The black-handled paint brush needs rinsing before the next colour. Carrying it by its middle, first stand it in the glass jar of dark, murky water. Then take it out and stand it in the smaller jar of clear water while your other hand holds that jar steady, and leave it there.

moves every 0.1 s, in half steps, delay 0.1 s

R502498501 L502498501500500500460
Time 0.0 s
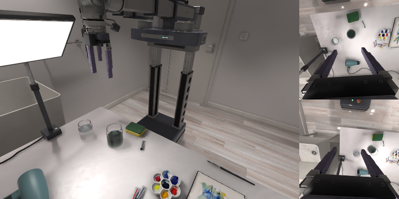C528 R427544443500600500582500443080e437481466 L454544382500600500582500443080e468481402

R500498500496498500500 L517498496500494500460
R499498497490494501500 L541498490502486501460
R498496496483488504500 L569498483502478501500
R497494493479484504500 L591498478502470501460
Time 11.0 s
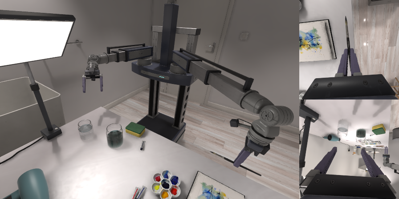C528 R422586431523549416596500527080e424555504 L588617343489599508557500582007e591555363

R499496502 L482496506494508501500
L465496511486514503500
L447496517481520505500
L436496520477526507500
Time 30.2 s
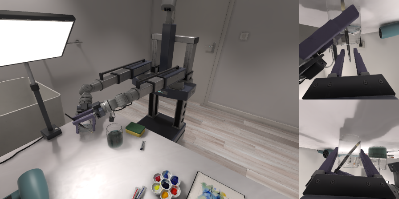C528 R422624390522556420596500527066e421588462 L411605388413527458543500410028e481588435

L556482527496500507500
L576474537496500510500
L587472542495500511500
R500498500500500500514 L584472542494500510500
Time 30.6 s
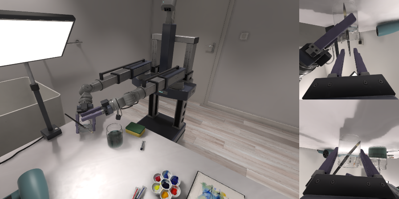C528 R422624390522556420596500527066e421588462 L424601395412521458543500410028e496588443

L572474535494500510500
L554480526498500508500
L529488513498500503500
L510494506
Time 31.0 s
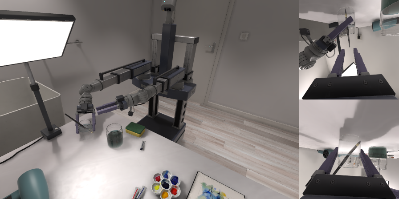C528 R422624390522556420596500527071e420588462 L438597401411514457543500410028e507588450

R500498500
hold
hold
R500498504
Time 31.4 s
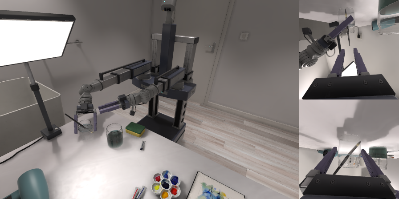C528 R422624390522556420596500527080e420588462 L438597402411513457543500410028e507588450

R497498517
R492496533
R483496558
R477498580
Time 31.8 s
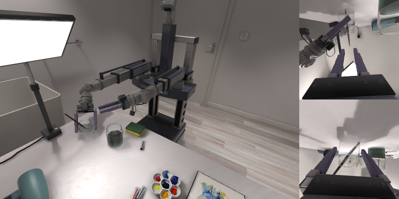C528 R421624395522556420596500527080e419588469 L438597402411513457543500410028e507588450

R478498590
R477498587
R480498575
R484498556
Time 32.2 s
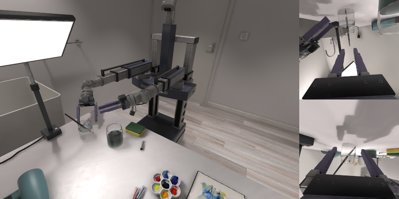C528 R416624411522556420596500527080e417588482 L438597402411513457543500410028e507588450

R493498531
hold
hold
hold
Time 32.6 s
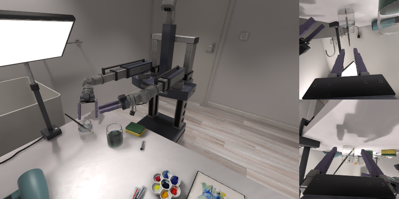C528 R414624419522556420596500527080e416588489 L438597402411513457543500410028e507588450

R500498500
hold
hold
hold
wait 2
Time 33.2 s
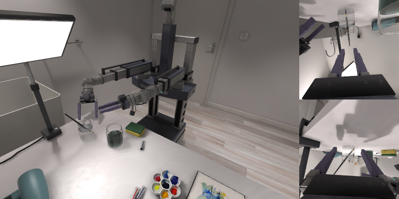C528 R414624419522556420596500527080e416588489 L438597402411513457543500410028e507588450

hold
hold
hold
hold
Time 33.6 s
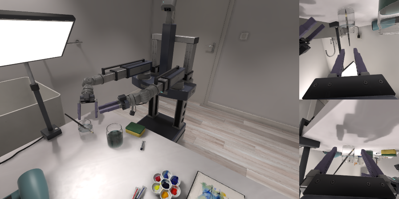C528 R414624419522556420596500527080e416588489 L438597402411513457543500410028e507588450

hold
hold
hold
hold
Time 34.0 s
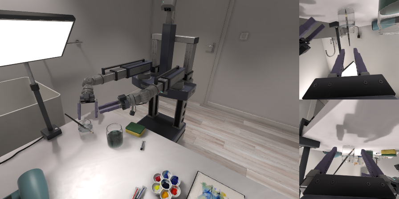C528 R414624419522556420596500527080e416588489 L438597402411513457543500410028e507588450

done
